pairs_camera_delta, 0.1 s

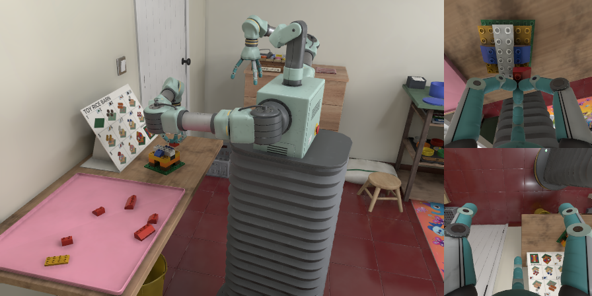R 131 -335 1776, -3 90 43, -70 29 -65, 142, tips 0 -82 147, 71 41 147, -71 41 147. L -202 -24 1596, -2 91 42, 5 -42 91, 4, tips 0 10 132, 10 -6 132, -7 -4 132. Base. Camera 777, 3 -91 -42

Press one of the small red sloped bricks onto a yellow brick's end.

R: position x=+0 y=+0 z=+0 | L: position x=+0 y=+3 z=+2 rotation rx=+0.1 ry=+0.0 rz=+0.1 grip=-4 thumb thumb_x=+0 thumb_y=-5 thumb_z=-4 index index_x=-8 index_y=+4 index_z=-5 middle middle_x=+6 middle_y=+3 middle_z=-5 | base forward=+0 left=+0 turn_left=+0.0
